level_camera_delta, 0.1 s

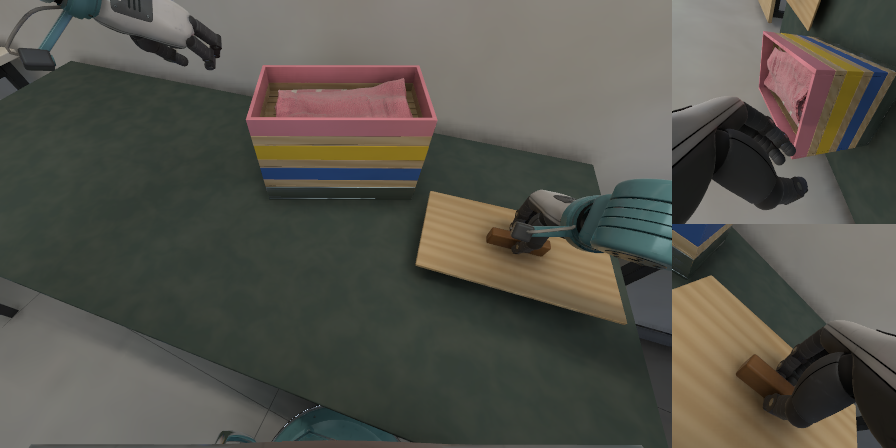R 306 405 250, 1 100 0, 33 0 95, 12, tips 15 33 124, 21 60 126, 5 61 125. L -225 218 472, 0 77 64, -100 0 0, 26, tips 15 -26 124, 21 -67 125, 4 -67 125. Base. Head 0 55. Camera 470, 0 82 57, 100 0 0

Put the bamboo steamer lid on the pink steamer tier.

R511480512500500500488t503524490i499482493m500492497 L500500500t500500500i500500500m501500500 B500500500
